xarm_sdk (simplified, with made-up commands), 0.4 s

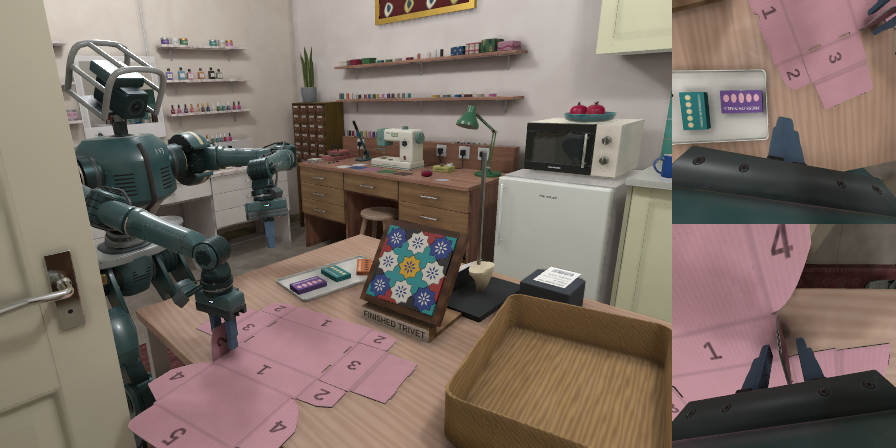R 647 -151 32, 3 0 -100, -100 -8 -3, 34. L 514 128 152, 26 -15 -95, -52 -85 0, 0. Base. Camera 1399 -669 557, -60 74 -29, 78 62 -4
right.set_servo_cartesian([647.0, -150.7, 31.6, -178.0, 0.0, -85.5])
right.set_gripper_position(263)
left.set_servo_cartesian([514.2, 128.2, 152.2, -179.9, -17.4, -31.6])
left.set_gripper_position(0)
base.move(0.0, 0.0, 0.0)

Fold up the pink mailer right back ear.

right.set_servo_cartesian([647.2, -151.1, 31.9, -177.9, -0.1, -85.6])
right.set_gripper_position(0)
left.set_servo_cartesian([441.9, 191.1, 179.6, -180.2, -7.5, -32.4])
left.set_gripper_position(3)
base.move(0.2, -0.1, 0.0)
